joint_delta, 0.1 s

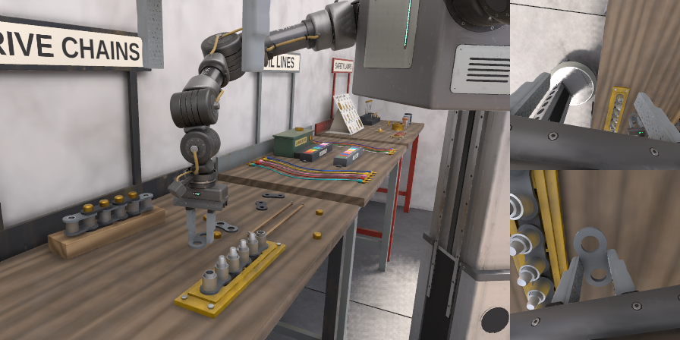R joints 76 6 -114 80 -63 -10 95, 491 -71 70, 0 0 -100, 94 -34 0, 32. L joints 140 44 -136 109 -71 30 -164, 481 380 448, -1 0 -100, 77 -64 0, 110. Torso joints 932. Base. Camera 470 760 440, -11 -96 -25, -99 11 3

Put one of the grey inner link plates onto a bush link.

R502447535495454496597468 L500500500501500500501500 B500500500
